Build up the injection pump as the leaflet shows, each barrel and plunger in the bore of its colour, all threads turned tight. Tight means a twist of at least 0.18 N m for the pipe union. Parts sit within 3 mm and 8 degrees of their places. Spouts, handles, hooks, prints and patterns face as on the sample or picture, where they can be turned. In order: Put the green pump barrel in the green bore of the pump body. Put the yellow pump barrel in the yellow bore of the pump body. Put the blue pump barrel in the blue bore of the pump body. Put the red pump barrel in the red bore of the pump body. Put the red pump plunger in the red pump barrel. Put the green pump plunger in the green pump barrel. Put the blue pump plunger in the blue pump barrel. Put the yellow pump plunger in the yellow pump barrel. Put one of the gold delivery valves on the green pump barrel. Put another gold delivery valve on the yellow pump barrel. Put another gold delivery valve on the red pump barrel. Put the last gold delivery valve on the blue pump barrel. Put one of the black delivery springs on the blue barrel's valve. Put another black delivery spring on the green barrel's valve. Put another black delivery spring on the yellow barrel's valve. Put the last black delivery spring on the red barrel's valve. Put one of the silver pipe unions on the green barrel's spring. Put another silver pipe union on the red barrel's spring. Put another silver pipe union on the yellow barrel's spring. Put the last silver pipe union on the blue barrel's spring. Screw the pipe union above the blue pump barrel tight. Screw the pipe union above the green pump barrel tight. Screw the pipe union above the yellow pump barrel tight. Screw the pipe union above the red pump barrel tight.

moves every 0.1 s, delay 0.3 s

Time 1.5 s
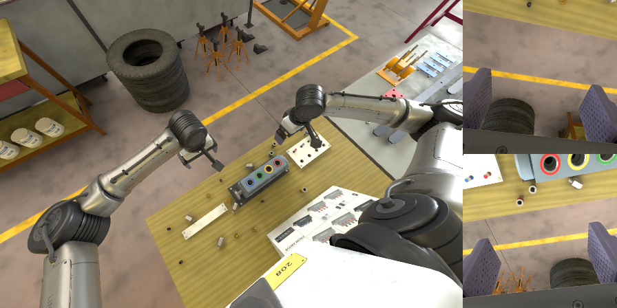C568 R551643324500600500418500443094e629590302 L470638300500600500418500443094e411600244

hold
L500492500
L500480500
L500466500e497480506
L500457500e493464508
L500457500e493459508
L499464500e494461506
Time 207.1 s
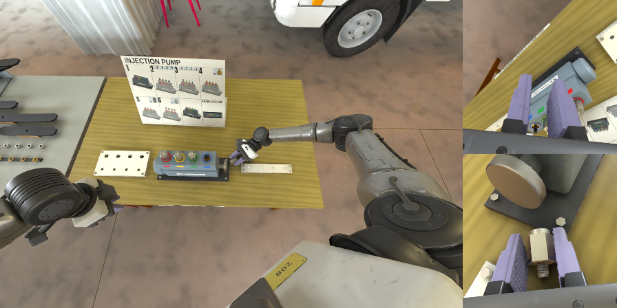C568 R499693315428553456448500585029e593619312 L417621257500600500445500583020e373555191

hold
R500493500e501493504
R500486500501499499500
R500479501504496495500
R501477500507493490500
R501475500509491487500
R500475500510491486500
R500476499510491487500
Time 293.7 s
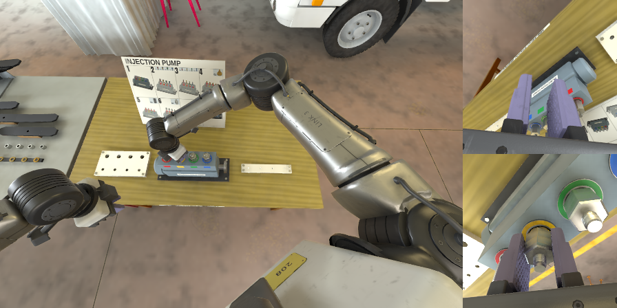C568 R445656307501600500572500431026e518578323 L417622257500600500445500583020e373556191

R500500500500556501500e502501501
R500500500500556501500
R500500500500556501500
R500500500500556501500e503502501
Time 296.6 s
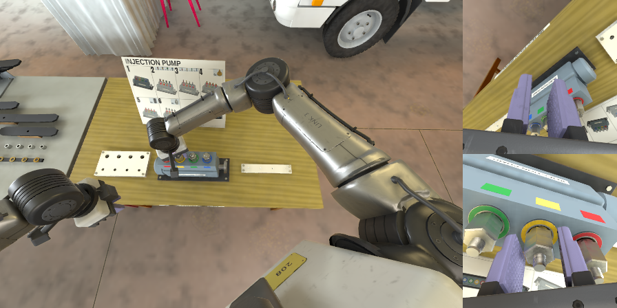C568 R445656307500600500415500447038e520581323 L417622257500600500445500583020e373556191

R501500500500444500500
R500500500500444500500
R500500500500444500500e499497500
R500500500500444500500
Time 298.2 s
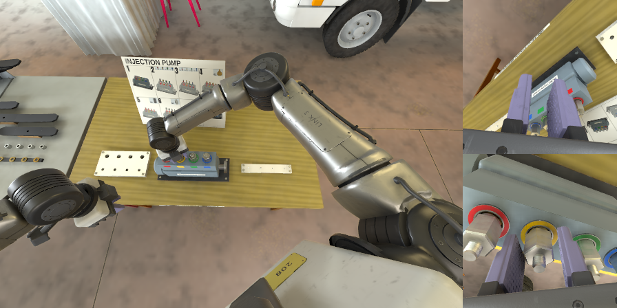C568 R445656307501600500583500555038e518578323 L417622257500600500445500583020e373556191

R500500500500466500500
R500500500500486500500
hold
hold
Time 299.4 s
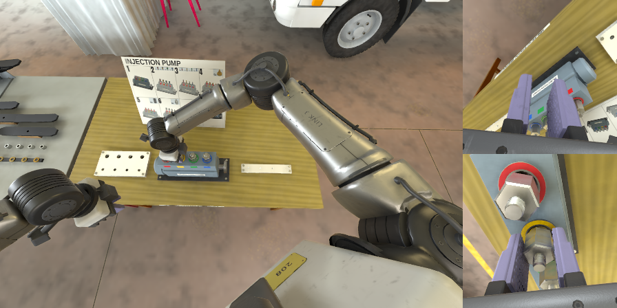C568 R445656307500600500516500599026e518578323 L417622257500600500445500583020e373556191

R500500500499557500500
R500500500499557500500
R500500500499556500500e500501500
R500500500499556500500
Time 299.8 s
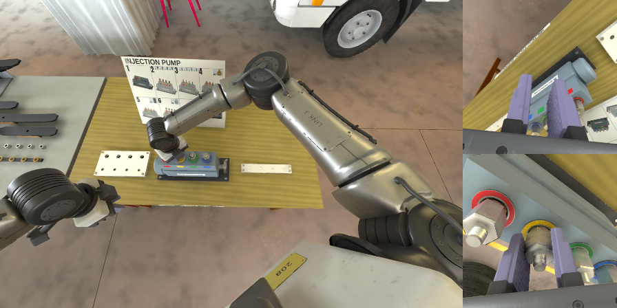C568 R445656307500600500579500561026e518578323 L417622257500600500445500583020e373556191

R500500500499556500500
R500500500499557500500e500503500
R500500500499557501500
R500500500499556501500e502500501
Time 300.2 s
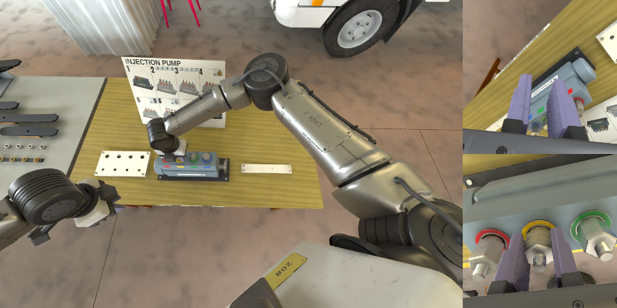C568 R445656307500600500600500496026e518578323 L417622257500600500445500583020e373556191

R500500500499556501500
R500500500499556501500
R500500500499557501500e502502501
R500500500500557500500
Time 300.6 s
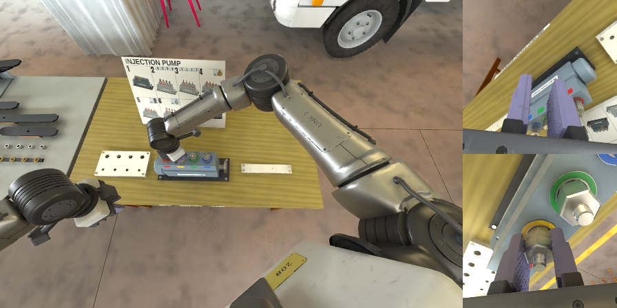C568 R445656307500600500560500420026e519579323 L417622257500600500445500583020e373556191

R500500500500556500500
R500500500500556500500e501502500
R500500500500556500500
R500500500500556501500
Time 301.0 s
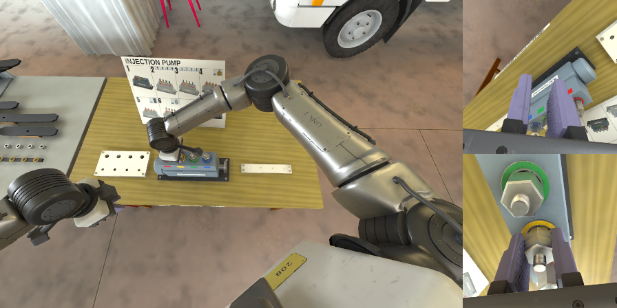C568 R445656307500600500483500401026e519580323 L417622257500600500445500583020e373556191

R500500500499557501500e502502501
R500500500499557501500
R500500499499556501500
R500500499499556501500e501505500
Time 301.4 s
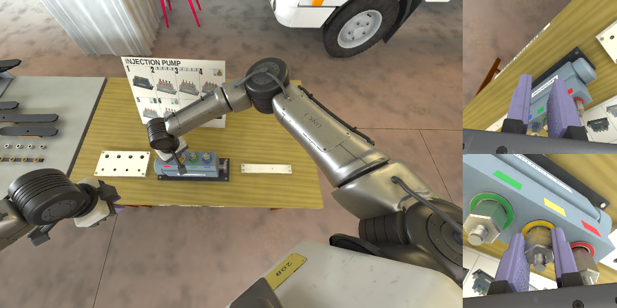C568 R445656307500600500424500434026e519581323 L417622257500600500445500583020e373556191

R500500499499556501500
R500500499499553501500
R500500499500534501500e502500501
R500500499500514501500
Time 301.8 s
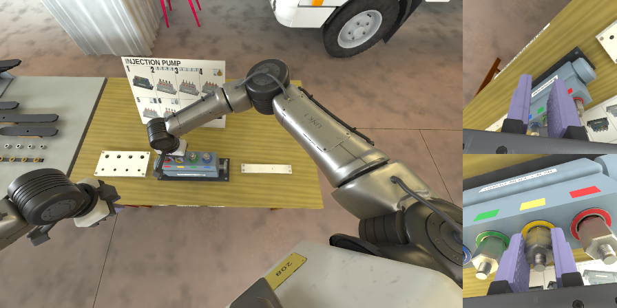C568 R445656307500600500402500519026e520583323 L417622257500600500445500583020e373556191

hold
hold
R500500500500499501512
R500500500500498501500
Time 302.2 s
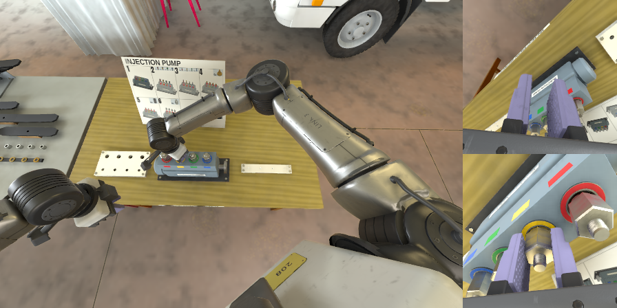C568 R445656307501600500417500556026e520583323 L417622257500600500445500583020e373556191

R500500499500495501500
R500500499500489501500
R500500499500472501500
R500500501500455501500
R499500501500446500500e499496500
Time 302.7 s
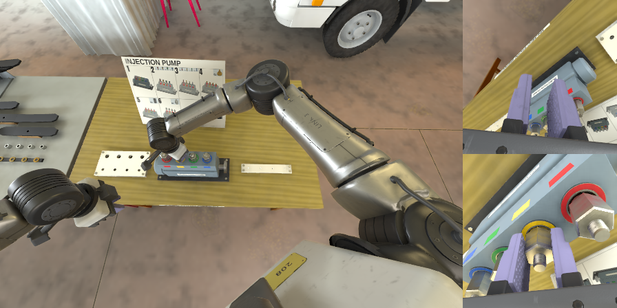C568 R445656307501600500416500554026e520583323 L417622257500600500445500583020e373556191

R500500500500444500500
R499500500500444500500
R500500500500444500500e499496500
R500500500501444500500
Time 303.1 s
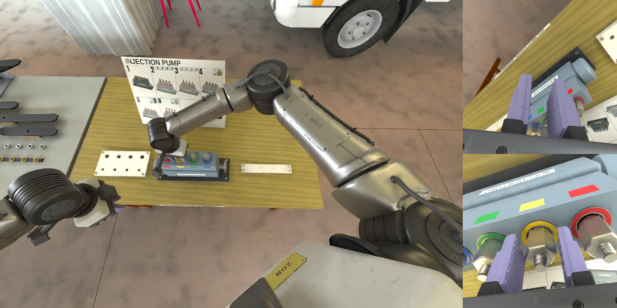C568 R445656307500600500400500502038e520582324 L417622257500600500445500583020e373556191

R500499500501444500500
R500500500500444500500e500497500
R500500500500444500500
R500500500500444500500
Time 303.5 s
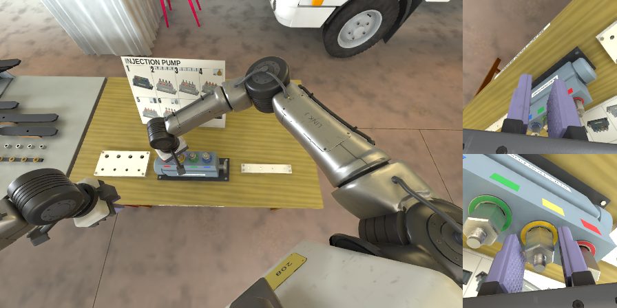C568 R445656307500600500428500430038e519581324 L417622257500600500445500583020e373556191

R500500500500444500500e499497500
R500500500500444500500
R500500500501444500500
R500500500501444500500e500496500
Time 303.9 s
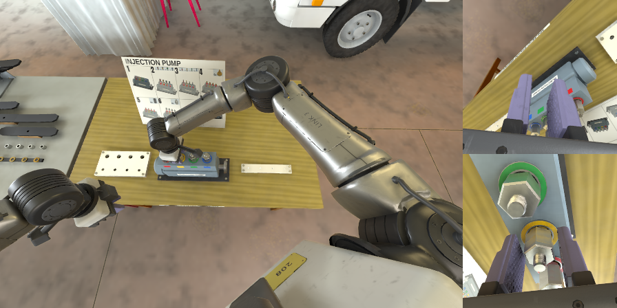C568 R445656307500600500490500401038e519581323 L417622257500600500445500583020e373556191

R500500500500444500500
R500500501500444500500
R500501500500444500500e500498500
R500500500500444500500
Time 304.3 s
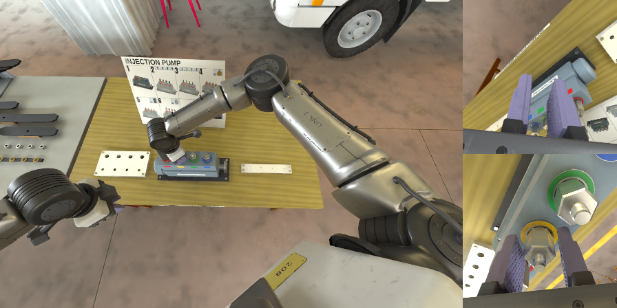C568 R445656307500600500571500429038e519579323 L417622257500600500445500583020e373556191

R500499500500444500500
R500500500500444501500e499498500
R500500500501444501500
R500500500501444500500
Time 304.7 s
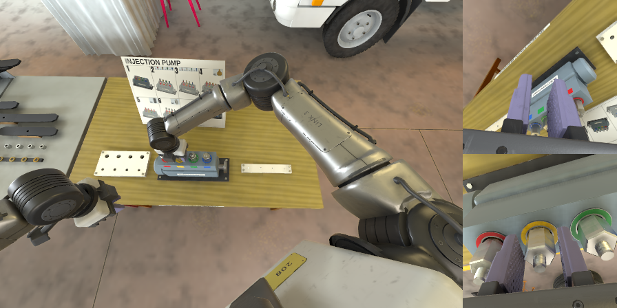C568 R445656307500600500600500501038e518578323 L417622257500600500445500583020e373556191

R500500500500444500500e500500500
R500500500500444500500
R500500500500447500500e500497500
R500500500500466500500
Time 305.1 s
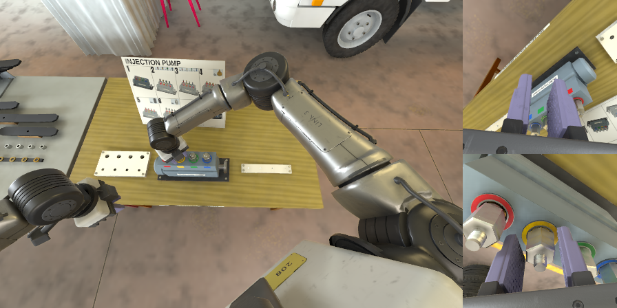C568 R445656307500600500570500572038e518578323 L417622257500600500445500583020e373556191

R500500500500486500500
hold
hold
R500500500500500500462
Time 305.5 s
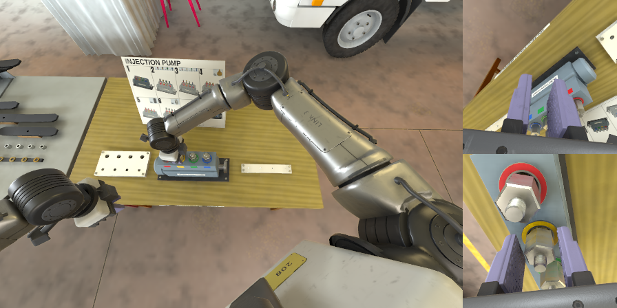C568 R445656307500600500509500600038e518577323 L417622257500600500445500583020e373556191

hold
R500500500500503500500
R500500500500510500500
R500500500500528500500
R500500500500545500500e500499500
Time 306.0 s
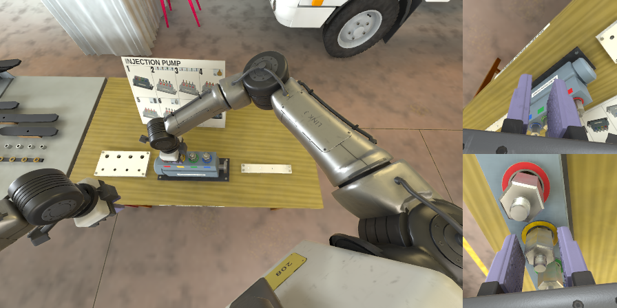C568 R445656307500600500506500600036e518577323 L417622257500600500445500583020e373556191

R500500500500554500500
R500500500500556500500
R500500500500557500500e500501500
R500500500500556500500
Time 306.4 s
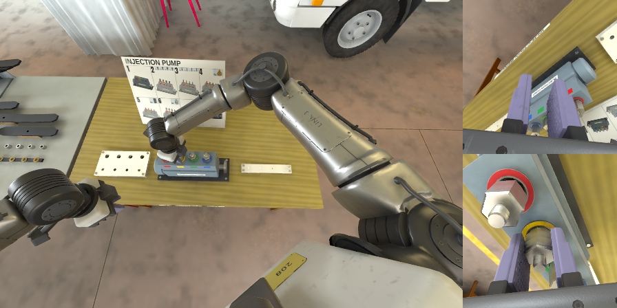C568 R445656307500600500532500595026e518578323 L417622257500600500445500583020e373556191

R500500500500556500500
R500500500500556500500e500501500
R500500500499557500500
R500500500499557500500
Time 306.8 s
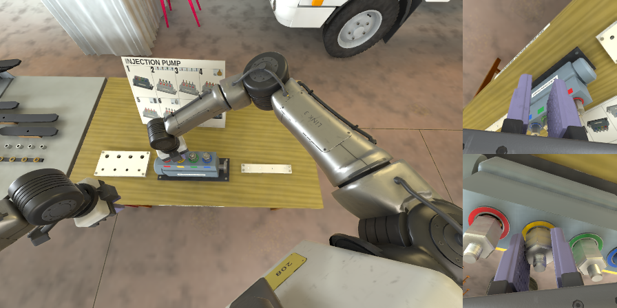C568 R445656307500600500594500535026e518578323 L417622257500600500445500583020e373556191

R500500500499556501500e502501501
R500500500499556501500
R500500500499557501500
R500500500499557501500e503502501
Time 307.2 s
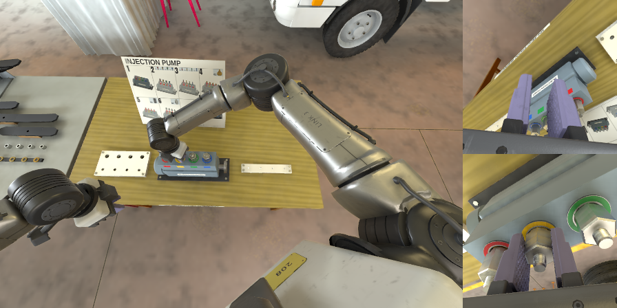C568 R445656307500600501590500457026e519579323 L417622257500600500445500583020e373556191

R500500500499556501500
R500500500500556501500
R500500500500556501500e503502501
R500500500500556501500
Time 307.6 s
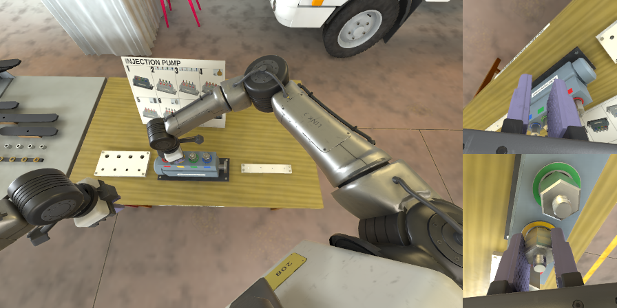C568 R445656307501600500532500405026e519580323 L417622257500600500445500583020e373556191

R500500500500557501500e503501501
R500500500500557501500
R500500500500556501500e503502501
R500500500500556501500
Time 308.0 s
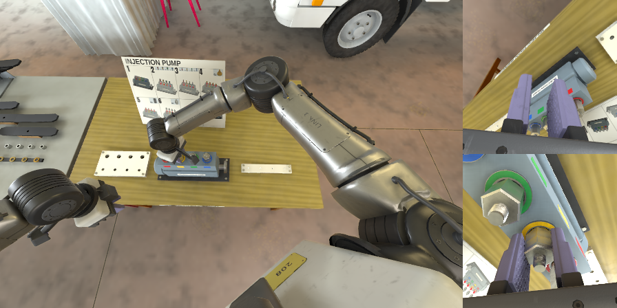C568 R445657307501600500455501411026e519581323 L417622257500600500445500583020e373556191

R500500500500557501500e503502501
R500500500500557501500
R500500500500556501500
R500500500500552501500e503502501
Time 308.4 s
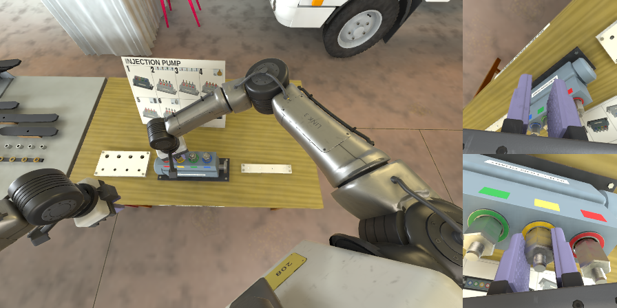C568 R445657307501600500405501470026e520582323 L417622257500600500445500583020e373556191

R500500500500534501500
R500500500500514501500
hold
hold
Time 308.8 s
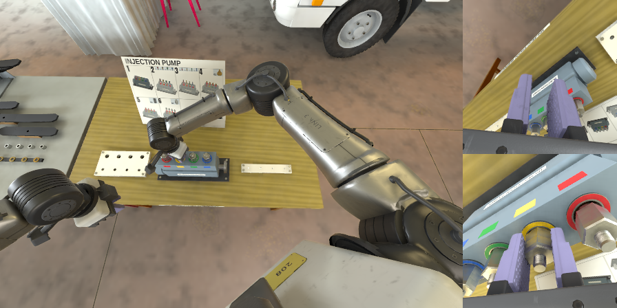C568 R445657307501600500408501538026e520584323 L417622257500600500445500583020e373556191

R500500500500499501512
hold
R500500500500495501500
R500500500500489501500
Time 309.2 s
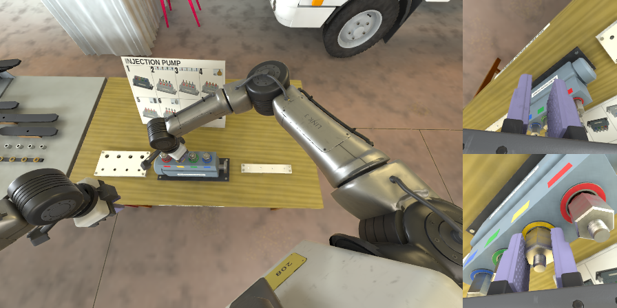C568 R445657307500600500418501557026e520583323 L417622257500600500445500583020e373556191

R500500500501473500500
R500500500501457500500e499496500
R500500500500448500500
R500500500500446500500
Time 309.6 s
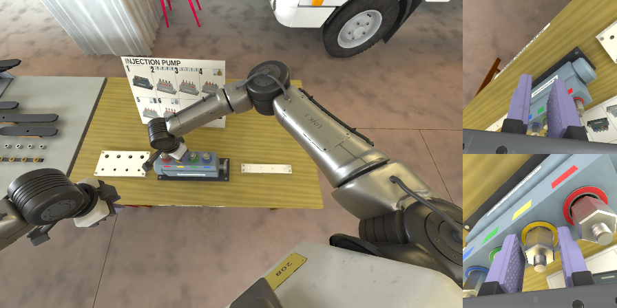C568 R445657307500600500414500550038e520583324 L417622257500600500445500583020e373556191

R500500500500446500500e499496500
R500500500500446500500
R499499500500446500500
R500500500500446500500e499497500
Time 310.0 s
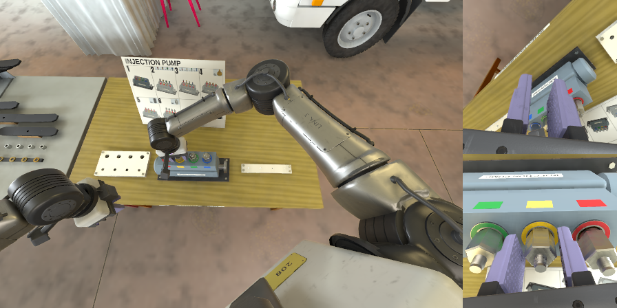C568 R445657307500600500403500476038e520583324 L417622257500600500445500583020e373556191

R500500500501446500500
R500500500501446500500
R500500500500446500500e499496500
R500500500500446500500
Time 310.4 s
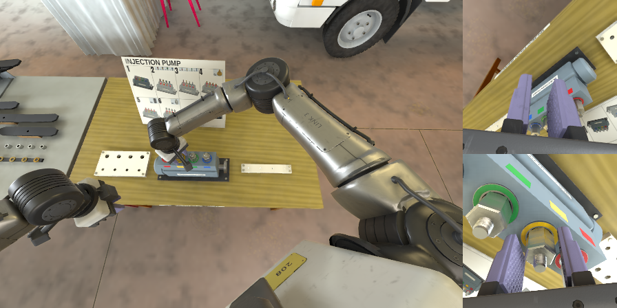C568 R445657307500600500446500416038e520581324 L417622257500600500445500583020e373556191

R500500501501446500500
R500500500501446500500e500498500
R500500500500446500500
R500499500500450500500e499497500
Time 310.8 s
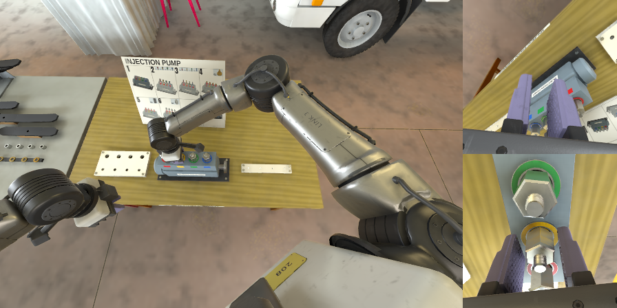C568 R445657307500600500520500402038e519580323 L417622257500600500445500583020e373556191

R500500500500467500500
hold
R500500500500498500500
R500500500
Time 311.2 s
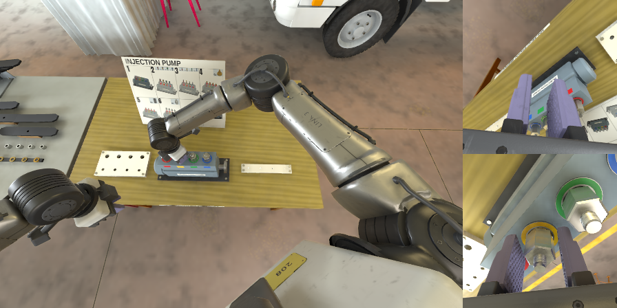C568 R445657307500600500580500439038e519579323 L417622257500600500445500583020e373556191

R500500500500500500462
hold
R500500500500501499500
R500500500500505499500
R500500500500511500500
R500500500500527500500
R500500500500543500500e500499500
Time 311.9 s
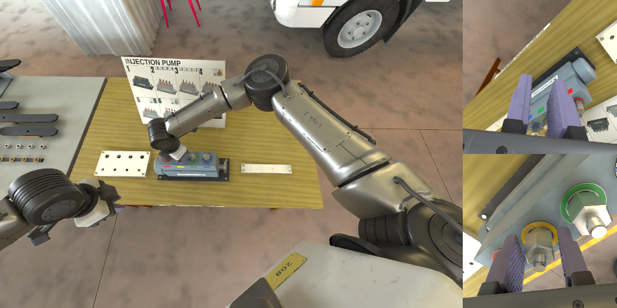C568 R445657307500600500582500443035e519579323 L417622257500600500445500583020e373556191

R500500500500552500500
R500500500500553500500
R500500500500553500500e500502500
R500500500500554500500
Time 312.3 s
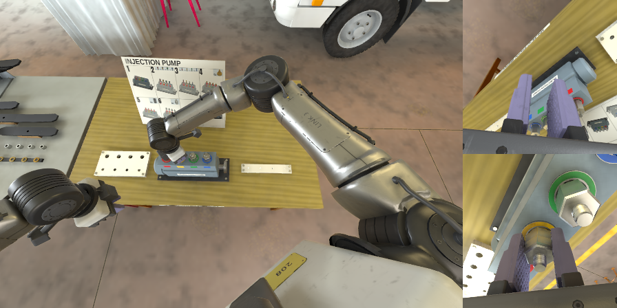C568 R445657307500600500557500418026e519580323 L417622257500600500445500583020e373556191

R500500500500554500500
R500500500500554500500e500501500
R500500500500553500500
R500500500500554500500
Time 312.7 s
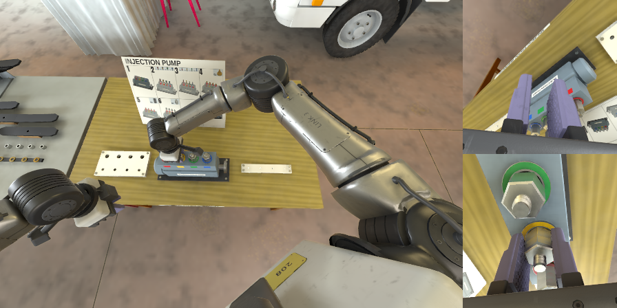C568 R445657307500600500486500401026e519580323 L417622257500600500445500583020e373556191

R500500500500554500500e501503500
R500500500500550500500
R500500500500534500500
hold
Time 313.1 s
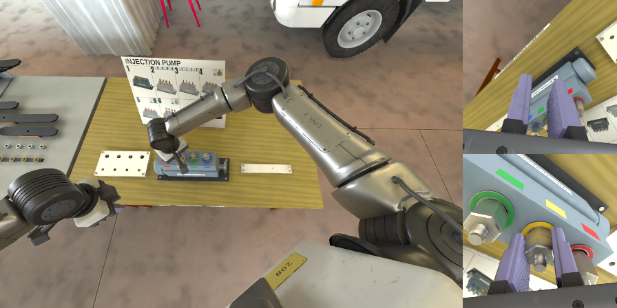C568 R445657307500600500422500438026e519581323 L417622257500600500445500583020e373556191

hold
hold
R500500500500505500512
hold
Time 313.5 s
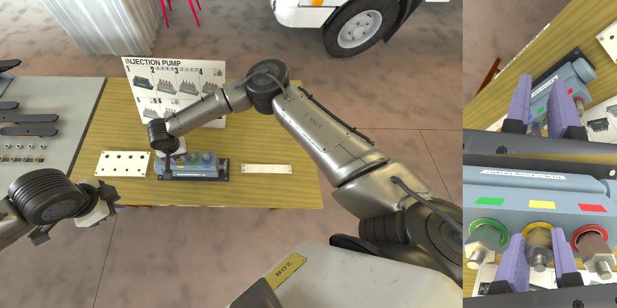C568 R445657307500600500403500477026e520582323 L417622257500600500445500583020e373556191

hold
hold
hold
hold
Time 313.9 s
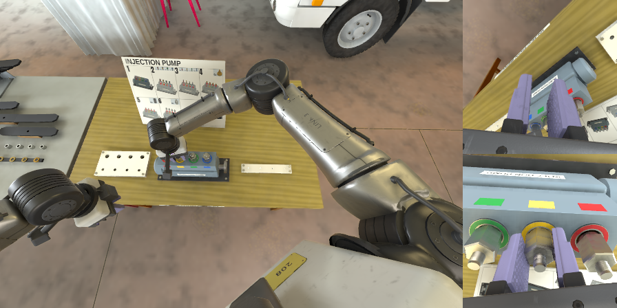C568 R445657307500600500402500479032e520582323 L417622257500600500445500583020e373556191

hold
hold
R500482500
R498464500500499500500e501477504
R490458501500493500500
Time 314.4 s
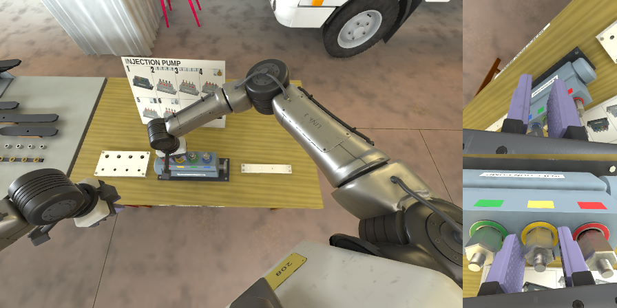C568 R445657307500600500402500481038e520582323 L417622257500600500445500583020e373556191

R481468501500486500500
R471488500500482500500
R468506500500481500500
R476520500500482500500
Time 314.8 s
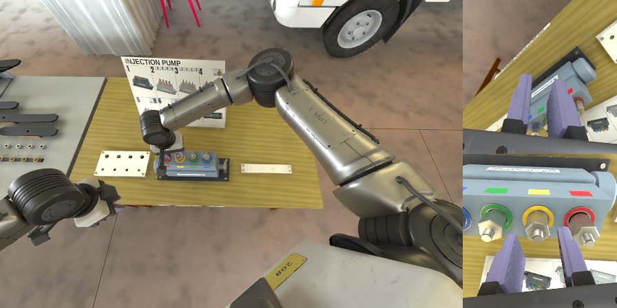C568 R444646307500600500402500478038e520575324 L417622257500600500445500583020e373556191

R488525500500483500500
R497528501500489500500
R499527500500492501500
R500518500500478501500e497508497
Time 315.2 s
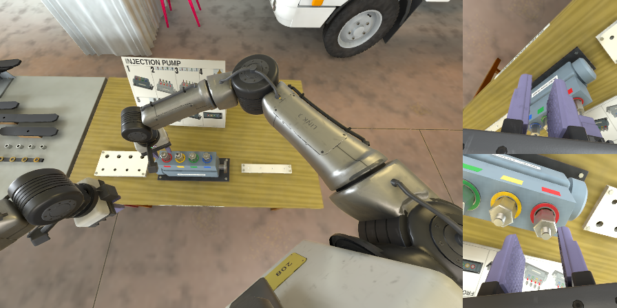C568 R433644307500600500410500457038e510577319 L417622257500600500445500583020e373556191

R500507500500458500500e497500498
R500500501501447500500e499497500
R500500500501445500500
R500500500500445500500
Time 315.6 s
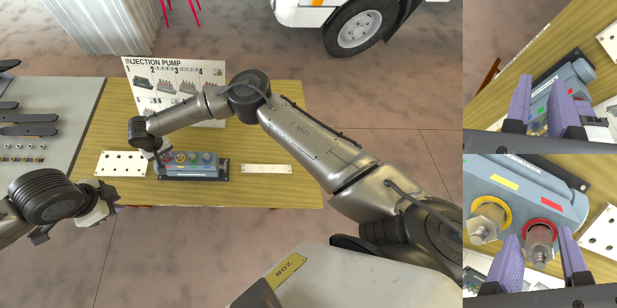C568 R431656307500600500423500436038e508583316 L417622257500600500445500583020e373556191

R500500500500444500500e500498500
R500500500500444500500
R500499500500444500500
R500500499500445500500e500499500
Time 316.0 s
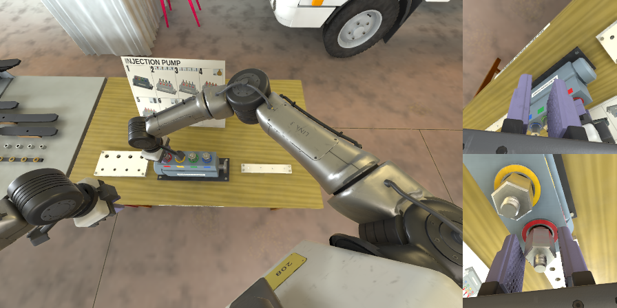C568 R431655307500600500488500401038e508583316 L417622257500600500445500583020e373555191

R500500500500445500500
R500500500500444500500
R500500500500444501500e499498500
R500500500500444501500
